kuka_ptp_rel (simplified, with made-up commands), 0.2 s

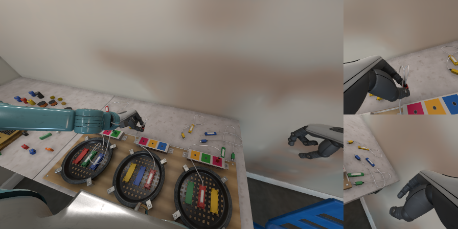R joints 66 88 -57 127 79 -54 17, 438 -331 170, 0 0 -100, 91 42 0, 14, tips 15 27 125, 15 67 125, 7 43 74. L joints 102 80 -120 140 26 -49 108, 421 240 93, 10 -41 -91, -97 -23 0, 1, tips 14 -36 125, 16 -59 127, 7 -45 64. Torso joints 263. Base. Head 16 48. Camera 162 22 524, 64 18 -74, 27 -96 0

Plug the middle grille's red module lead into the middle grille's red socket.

R: GRIP(14.0)
L: PTP_REL {A1 -4.62, A2 5.25, A3 -1.25, A4 -0.04, A5 -8.35, A6 11.23, A7 4.03}
L: GRIP(0.0)
